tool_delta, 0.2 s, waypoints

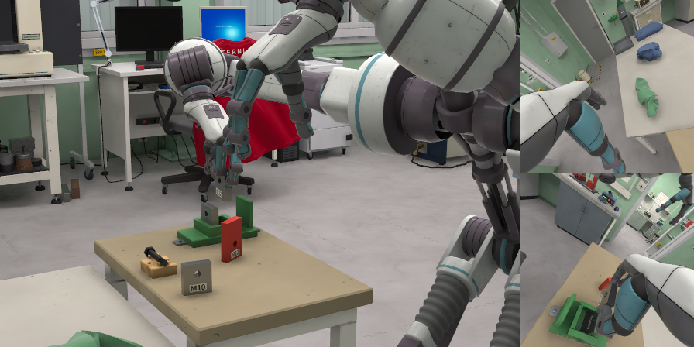R -78 401 1558, -1 100 -1, 42 -1 -91, 26, tips 24 27 134, 24 91 138, 8 56 79. L 15 204 1059, 0 100 0, 67 0 74, 119, tips 22 14 152, 30 -130 154, 6 -130 154. Camera 524, 0 24 97, 100 0 0

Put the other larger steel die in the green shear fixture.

R511476522501502491485t502520493i503480494m500500500 L500500500
